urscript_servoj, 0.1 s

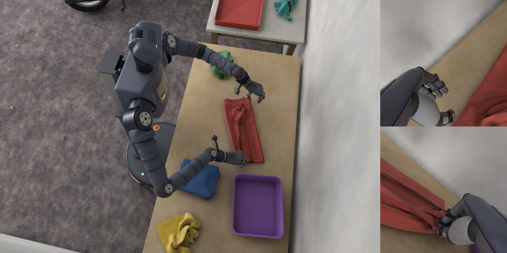R joints 39 45 -75 102 -13 -43 81, 570 -153 801, 40 10 -91, 89 20 41, 0, tips 13 41 125, 21 50 126, 2 49 125, -13 47 122, -28 49 110. L joints 31 35 -35 104 25 -71 32, 587 201 881, 9 -1 -100, -99 12 -9, 33, tips 15 -23 124, 21 -71 126, 4 -70 125, -12 -71 122, -27 -73 109. Torso joints 717. Base. Camera 453 -776 2382, -12 44 -89, 98 21 -2
servoj([0.6736, 0.7920, -1.3106, 1.7724, -0.2283, -0.7418, 1.4169]) # right
rq_move(255) # right
set_thumb([0.013, 0.041, 0.125]) # right
set_index([0.021, 0.050, 0.126]) # right
set_middle([0.002, 0.049, 0.125]) # right
set_ring([-0.013, 0.047, 0.122]) # right
set_little([-0.028, 0.049, 0.110]) # right
servoj([0.5363, 0.6178, -0.6165, 1.8131, 0.4448, -1.2374, 0.5581]) # left
rq_move(169) # left
set_thumb([0.015, -0.023, 0.124]) # left
set_index([0.021, -0.071, 0.126]) # left
set_middle([0.004, -0.070, 0.125]) # left
set_ring([-0.012, -0.071, 0.122]) # left
set_little([-0.027, -0.073, 0.109]) # left
set_torso([0.717])
set_base([0.000, 0.000, 0.0000])

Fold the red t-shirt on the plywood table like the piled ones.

servoj([0.6763, 0.7939, -1.3103, 1.7774, -0.2233, -0.7455, 1.4136]) # right
set_thumb([0.019, 0.078, 0.105]) # right
set_index([0.019, 0.028, 0.115]) # right
set_middle([0.005, 0.040, 0.120]) # right
set_ring([-0.013, -0.070, 0.122]) # left
set_base([0.000, 0.000, 0.0004])
